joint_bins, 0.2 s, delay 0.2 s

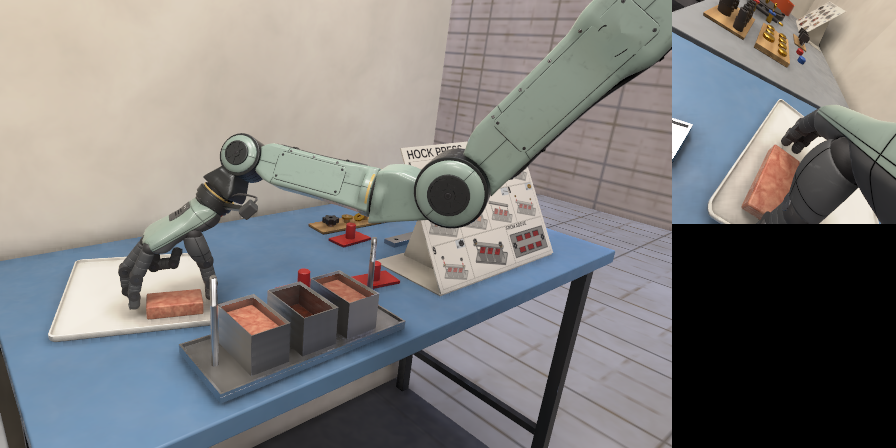R joints -32 29 66 25 -67 -44, 589 429 35, 1 1 -100, 31 95 1, 105, tips 20 -6 149, 30 118 150, 8 118 150, -13 48 79. Torso joints 690. Base. Camera -175 680 448, 75 -58 -33, -59 -80 6

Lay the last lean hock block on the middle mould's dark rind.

128 128 128 128 128 128 221 128 131 128 128 125 128 128 125 128 128 128 128 128 128 128 128
